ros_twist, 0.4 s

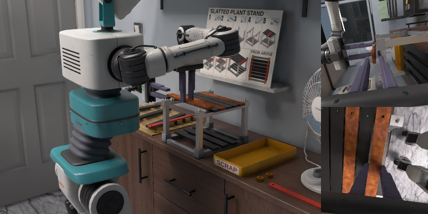R 403 5 208, 0 0 -100, -100 -7 0, 29. L 396 149 199, 7 -100 0, 0 0 -100, 24. Base. Camera -528 -1361 642, 49 83 -27, 86 -51 -2

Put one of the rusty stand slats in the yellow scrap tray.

right_twist: {linear: {x: 0.032, y: -0.065, z: 0.049}, angular: {x: 0.00, y: 0.00, z: 0.45}}
right_gripper: {position: 0.000}
left_twist: {linear: {x: 0.037, y: 0.014, z: -0.008}, angular: {x: 0.00, y: 0.00, z: 0.00}}
left_gripper: {position: 0.024}
cmd_vel: {linear: {x: 0.000, y: 0.000}, angular: {z: 0.000}}
